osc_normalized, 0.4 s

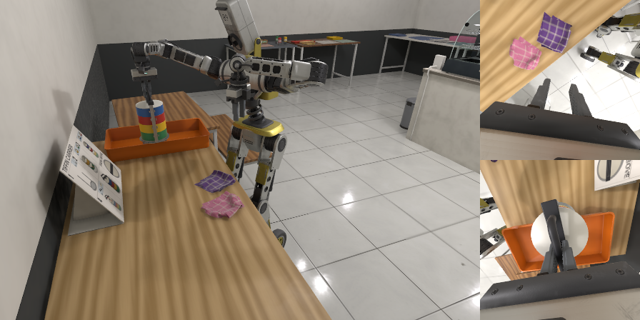R 458 -293 337, 0 1 -100, 90 -44 0, 11. L 382 223 327, -1 0 -100, -99 -17 1, 38. Base. Camera 1274 987 760, -67 -57 -48, -65 76 0

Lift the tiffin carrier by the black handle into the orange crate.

[0.091, -0.353, -0.003, -0.006, -0.007, -0.030, 1.00, 0.000, 0.000, 0.000, 0.000, 0.000, 0.000, 0.31, 0.000, 0.000, 0.000]
